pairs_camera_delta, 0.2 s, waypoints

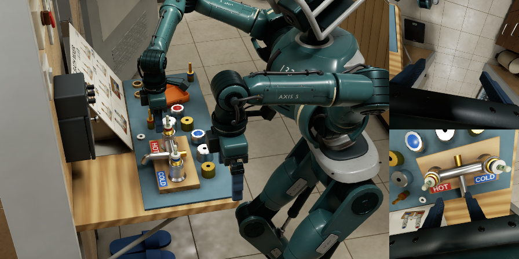R -107 -18 1901, 3 81 59, 18 58 -80, 43. L 73 95 1331, 4 80 59, 19 58 -80, 110. Base. Camera 1263, -4 -80 -59

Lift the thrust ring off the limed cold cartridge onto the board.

R: position x=+25 y=+17 z=-47 rotation rx=-0.2 ry=+0.0 rz=-0.1 | L: position x=+0 y=+0 z=+0 | base forward=+0 left=+0 turn_left=+0.0
